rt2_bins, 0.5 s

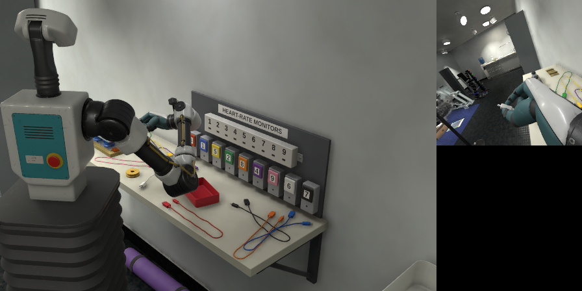R 447 -125 1134, -40 82 -42, 85 50 18, 0, tips 16 37 124, 16 57 125, 7 45 63, -10 43 56, -22 42 51. Base. Camera -1241 -590 1829, 91 8 -41, 9 -100 1

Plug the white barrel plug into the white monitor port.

0 112 103 214 157 165 135 255 127 120 133 127 135 134 128 129 128 128 128 128 128 128 127 128 128 128
